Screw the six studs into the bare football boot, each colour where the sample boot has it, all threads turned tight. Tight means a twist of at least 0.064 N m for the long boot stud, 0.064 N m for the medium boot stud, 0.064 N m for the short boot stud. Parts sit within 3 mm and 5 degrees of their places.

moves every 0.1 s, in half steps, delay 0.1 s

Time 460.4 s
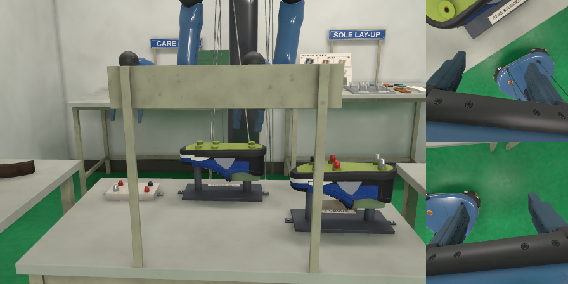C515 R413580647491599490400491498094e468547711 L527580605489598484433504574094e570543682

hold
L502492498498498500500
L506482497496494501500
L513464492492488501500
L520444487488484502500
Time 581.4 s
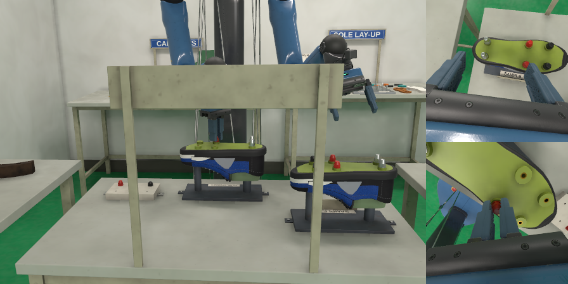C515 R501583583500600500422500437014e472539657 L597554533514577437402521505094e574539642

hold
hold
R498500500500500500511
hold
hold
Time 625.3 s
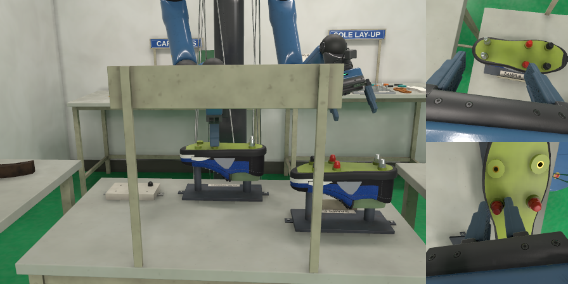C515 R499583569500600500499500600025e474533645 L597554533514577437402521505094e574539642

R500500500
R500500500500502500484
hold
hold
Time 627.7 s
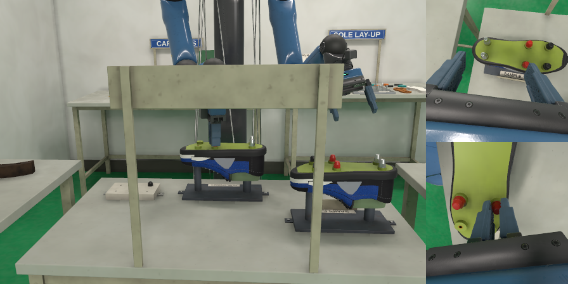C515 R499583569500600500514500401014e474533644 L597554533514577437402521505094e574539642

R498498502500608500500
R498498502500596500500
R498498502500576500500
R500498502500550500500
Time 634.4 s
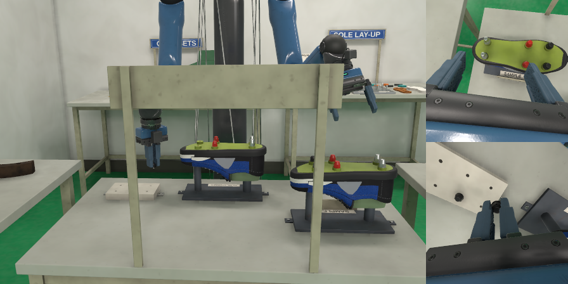C515 R448602582500600500576500564014e456543662 L597554533514577437402521505094e574539642

R541424505502404500500
R551430503502404500500
R561440504500400500500
R569450505500398500500
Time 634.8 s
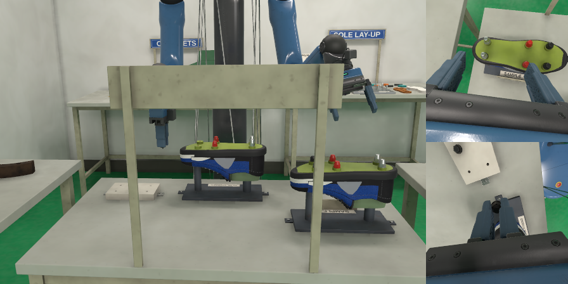C515 R458586583500600500514500599014e458542661 L597554533514577437402521505094e574539642

R575466506502396500500
R577478506502396500500
R571488505500398498500
R561494504500400498500
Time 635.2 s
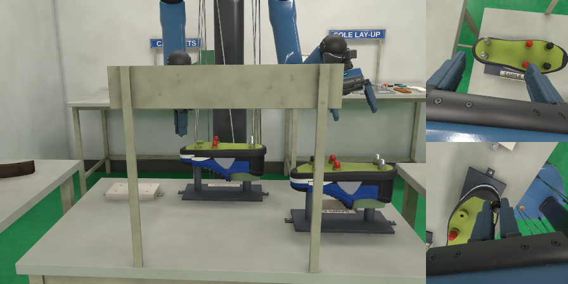C515 R474577584499600501440499580014e463542660 L597554533514577437402521505094e574539642

R549500503500402500500
R537500503500408500500
R525500503500428498500
R514500502500450498500
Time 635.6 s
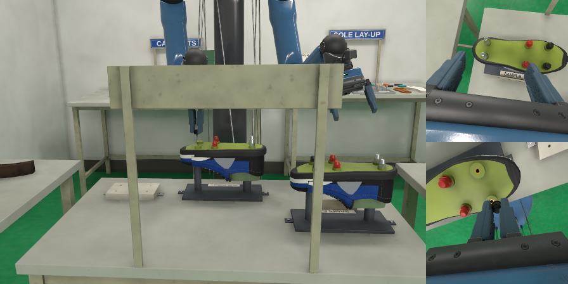C515 R485577585499600500402499518014e467541659 L597554533514577437402521505094e574539642

R508500501500472500500
hold
hold
hold
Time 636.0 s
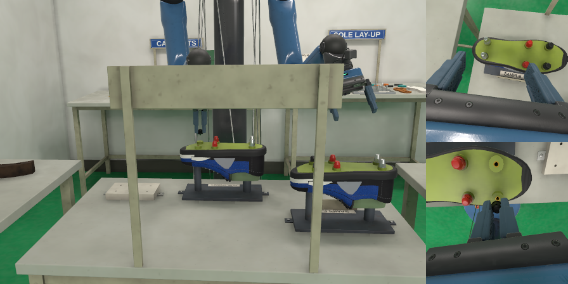C515 R487577585500600500400500494014e467541659 L597554533514577437402521505094e574539642

R498514500
R498526500
R498524502
R498516500
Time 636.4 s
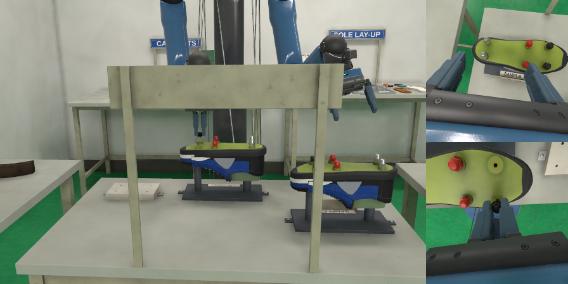C515 R487580585500600500400500494014e467541660 L597554533514577437402521505094e574539642

R500510500
R500508500500508500500
R498504500500544500500
R500502500500582500500
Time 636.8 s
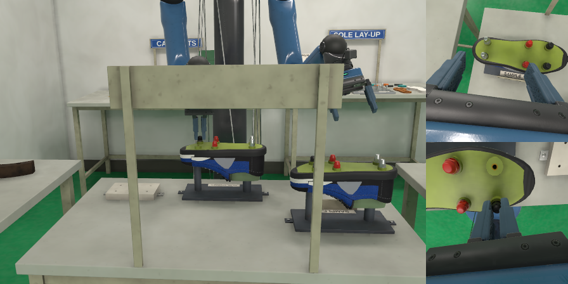C515 R487583585500600500400500497014e467542660 L597554533514577437402521505094e574539642

R500502500500600500500
R500502500500602500500
R500502500500602500500
R500502500500604500500
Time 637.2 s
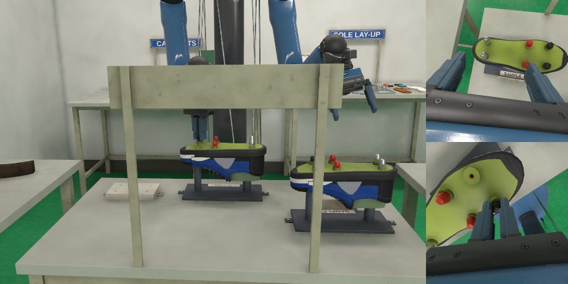C515 R487583585500600500421500561014e467542660 L597554533514577437402521505094e574539642

R500502500500604500500
R498502500500602500500
R498502500500602500500
R498502500500604500500
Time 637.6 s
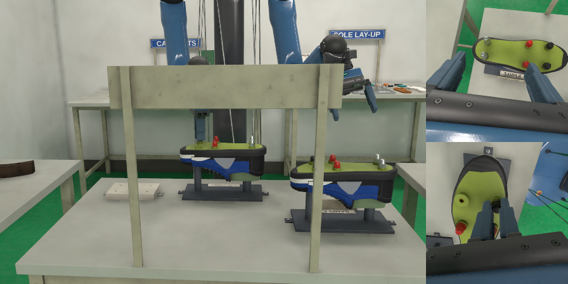C515 R487583585500600500486500599014e467542660 L597554533514577437402521505094e574539642

R500502500500604500500
R500500500500604500500
R500500500500602500500
R498500500500602500500
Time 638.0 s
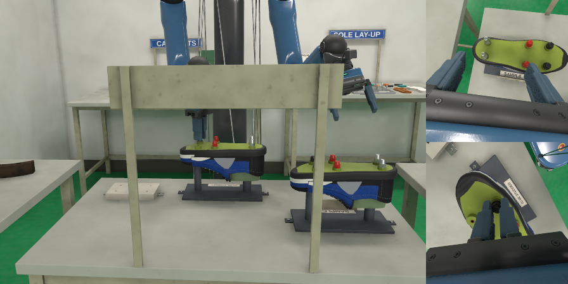C515 R487583585500600500561500579014e467542660 L597554533514577437402521505094e574539642

R498500502500604500500
R500500502500604500500
R500500502500602500500
R500500502500602500500
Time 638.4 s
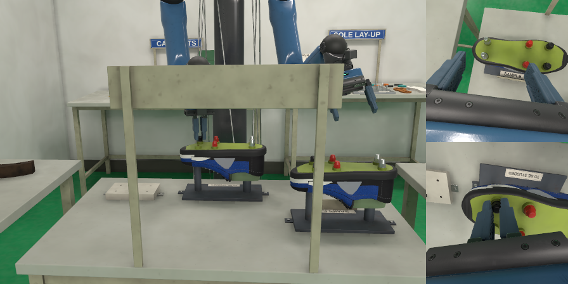C515 R487583585500600500599500514014e467542660 L597554533514577437402521505094e574539642

R500500502500602500500
R500500502500604500500
R500500502500604500500
R500500502500602500500
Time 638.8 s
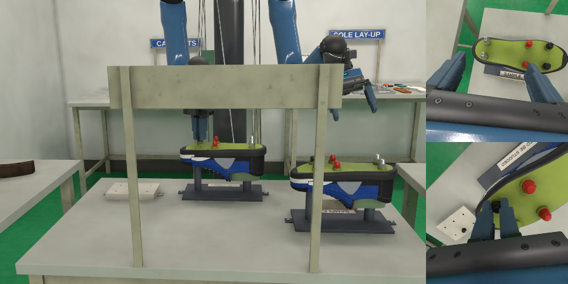C515 R487583585500600500580500440014e467542660 L597554533514577437402521505094e573539642

R500500500500602500500
R500500500500604500500
R500500500500602500500
R500500500500602500500
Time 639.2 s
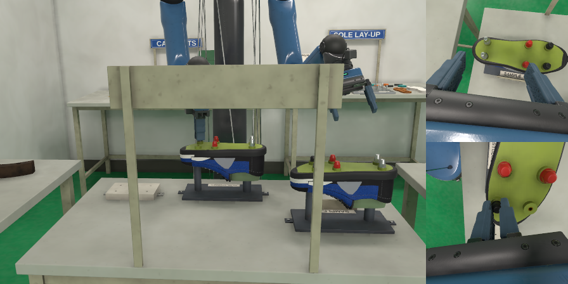C515 R487583585500600500514500401014e467542660 L597554533514577437402521505094e574539642

R500500500500604500500
R500500500500604500500
R500500500500602500500
R500500500500596500500
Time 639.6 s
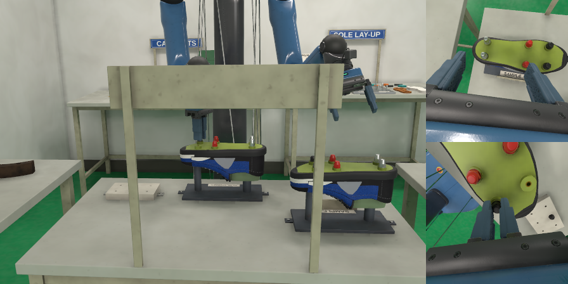C515 R487583585500600500440500420014e467542660 L597554533514577437402521505094e574539642

R500500500500560500500
hold
hold
R500500500500500500500
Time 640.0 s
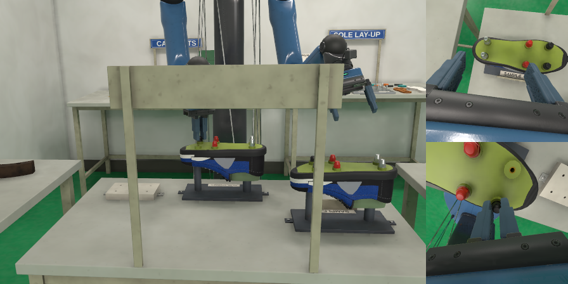C515 R487583585500600500411500454014e467542660 L597554533514577437402521505094e574539642

hold
R500500500500500500511
hold
hold
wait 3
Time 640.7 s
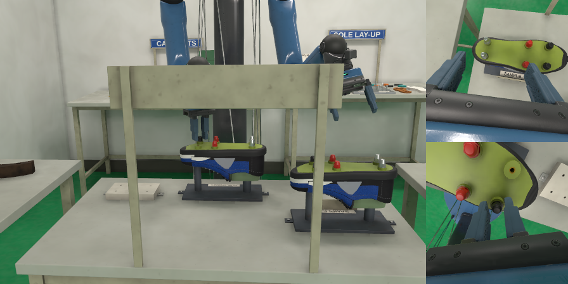C515 R487583585500600500411500454025e467542660 L597554533514577437402521505094e574539642

R500500500500492500500
R500498502500456500500
R500498502500416500500
R500500500500398500500
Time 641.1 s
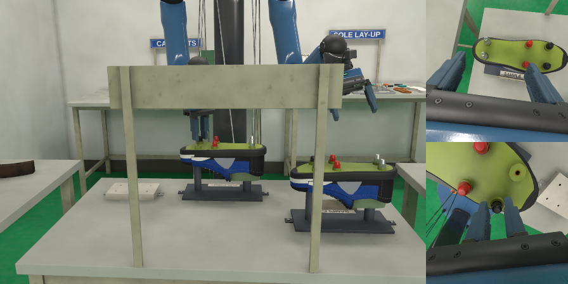C515 R487583585500600500424500435025e467542660 L597554533514577437402521505094e574539642

R500500500500394500500
R500498500500394500500
R500498500500394500500
R500498500500394500500
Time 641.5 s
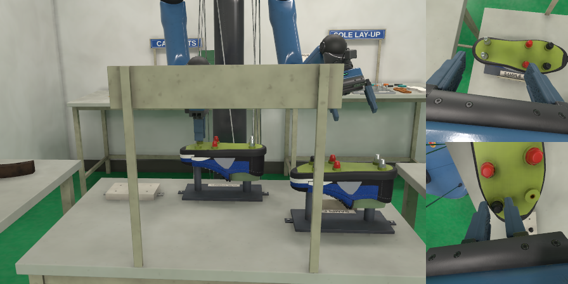C515 R487583585500600500494500400025e467542660 L597554533514577437402521505094e574539642

R500500500500394500500
R500500500500394500500
R498500502502394500500
R498498502502394500500
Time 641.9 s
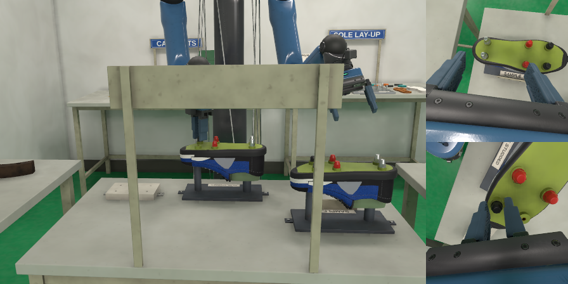C515 R487583585500600500568500426025e467542660 L597554533514577437402521505094e574539642

R500498500500394500500
R500500500500394500500
R500500500500394500500
R500500500500394500500
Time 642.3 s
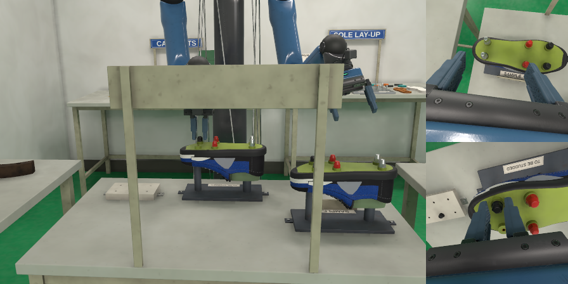C515 R487583585500600500600500498025e467542660 L597554533514577437402521505094e574539642

R500500500500394500500
R500500500500394500500
R500500500500394500500
R500498502502394500500
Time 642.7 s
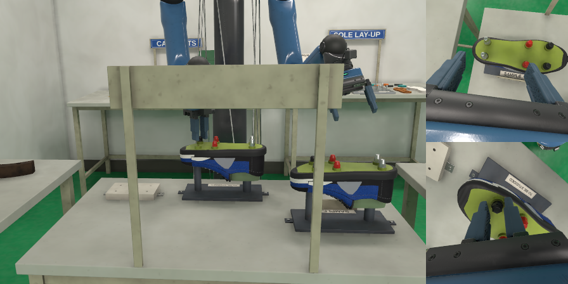C515 R487583585500600500571500571025e467542660 L597554533514577437402521505094e574539642

R500498502502394500500
R500500500500394500500
R500500500500394500500
R500500500500396500500
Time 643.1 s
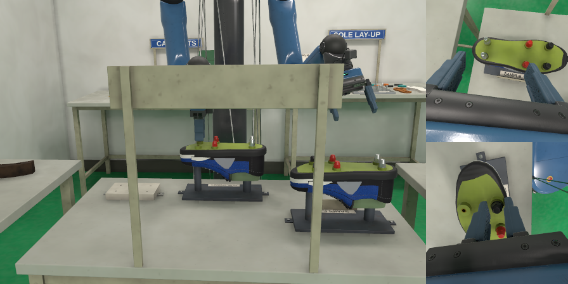C515 R487583585500600501498499600025e467542660 L597554533514577437402521505094e574539642

R500498500500394498500
R500498500500394498500
R500500500500402500500
R500500500500438500500
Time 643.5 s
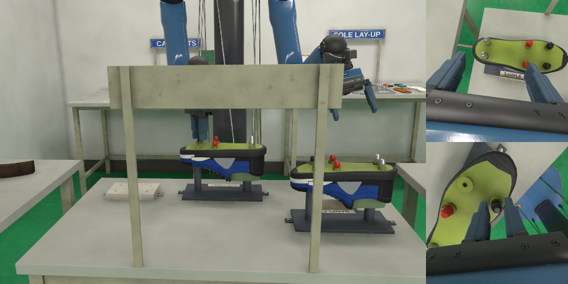C515 R487583585500600500427500569025e467542660 L597554533514577437402521505094e574539642

R500500500500478500500
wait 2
R500498502500500500484
hold
R500500500
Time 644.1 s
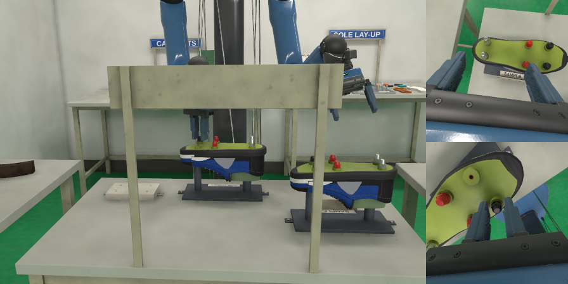C515 R487583585500600501416500554025e467542660 L597554533514577437402521505094e574539642

hold
hold
hold
R500500500500508500494
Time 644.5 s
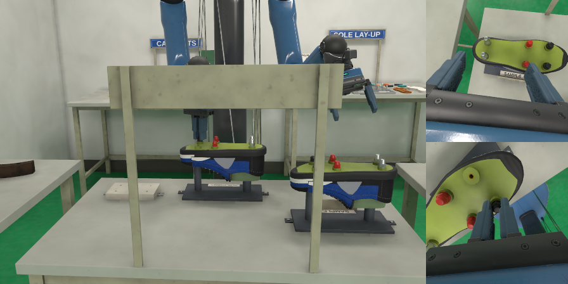C515 R487583585500600501416500554015e467542660 L597554533514577437402521505094e574539642

R500500500500546500500
R500500500498584500500
R500500500498602500500
R500500500500606500500
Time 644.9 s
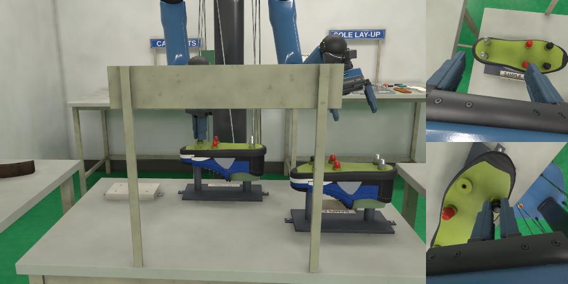C515 R487583585500600500446500584014e467542660 L597554533514577437402521505094e574539642

R498500500500606500500
R498500500500606500500
R500500500500606500500
R500500502500606500500
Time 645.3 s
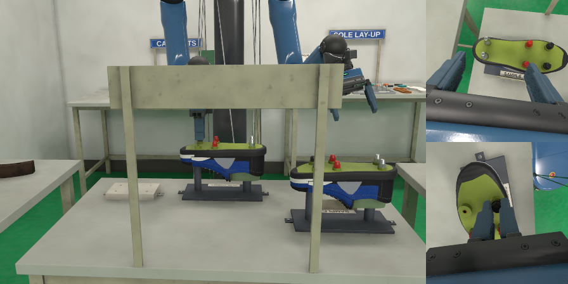C515 R487583585500600500524500597014e467542660 L597554533514577437402521505094e574539642

R500500502500606500500
R500500502500606500500
R500500502500606500500
R500500502500606500500
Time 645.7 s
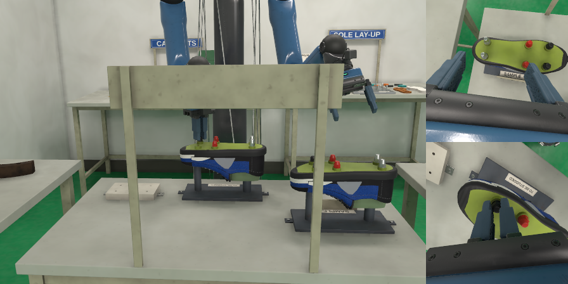C515 R487583585500600500587500550014e467542661 L597554533514577437402521505094e574539642

R500500502500606500500
R500500502500606500500
R500500502500606500500
R500500502500606500500
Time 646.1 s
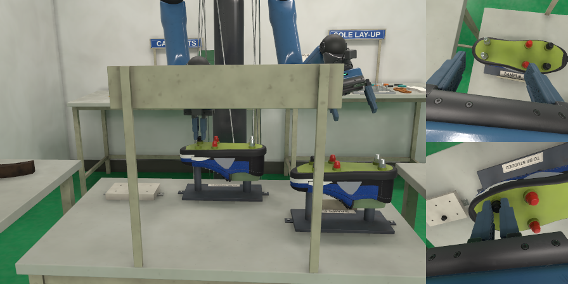C515 R487583585500600500596500472014e467542660 L597554533514577437402521505094e574539642

R500500502500606500500
R500500502500606500500
R500500502500606500500
R500502502500606500500
